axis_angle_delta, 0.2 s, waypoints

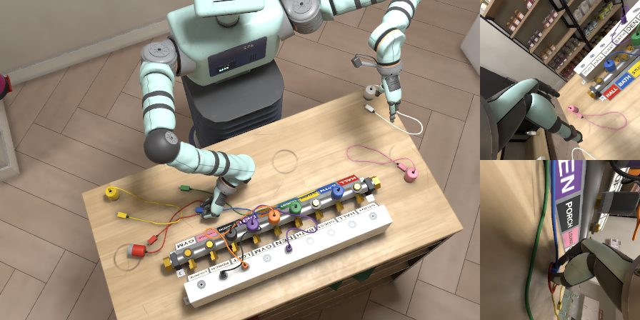R 441 -263 13, -31 -65 -70, 90 -43 0, 5, tips 13 26 105, 13 52 106, 5 37 62. L 443 310 278, 0 0 -100, -100 0 0, 52, tips 12 5 105, 13 -83 105, 6 -37 62. Base. Camera 970 -275 1572, -38 11 -92, 37 93 -4

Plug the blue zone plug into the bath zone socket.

right position: 0.0 0.0 0.0; gripper: 0.0; thumb: 0.2 2.1 -0.7; index: 0.3 -2.0 -0.9; middle: 0.0 0.0 -0.3
left position: 0.0 0.0 0.0; rotation: 1.00 -0.09 -0.02 0.1; gripper: 5.2; thumb: 0.0 0.1 -0.1; index: 0.0 -0.1 0.0; middle: 0.0 0.0 0.0
base: 0.0 0.0 0.0
